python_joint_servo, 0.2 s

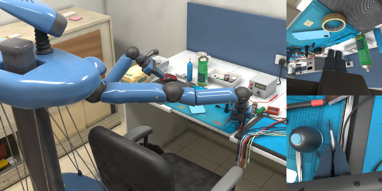R joints 60 80 12 22 -82 114, 506 -803 772, 40 2 -91, 7 -100 0, 9. L joints -50 56 83 0 -95 160, 544 -327 916, 46 -54 -71, 87 43 24, 4. Torso joints 361. Base. Camera -1008 -1149 1774, 74 46 -49, 50 -86 -4
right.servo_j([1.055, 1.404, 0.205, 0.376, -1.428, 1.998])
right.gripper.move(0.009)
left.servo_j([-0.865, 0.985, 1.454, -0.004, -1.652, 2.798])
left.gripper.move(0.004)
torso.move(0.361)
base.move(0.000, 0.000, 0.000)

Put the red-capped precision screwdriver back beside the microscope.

right.servo_j([1.055, 1.397, 0.218, 0.376, -1.434, 2.001])
right.gripper.move(0.006)
left.servo_j([-0.865, 0.986, 1.452, -0.004, -1.651, 2.798])
left.gripper.move(0.007)
base.move(0.000, 0.000, 0.001)
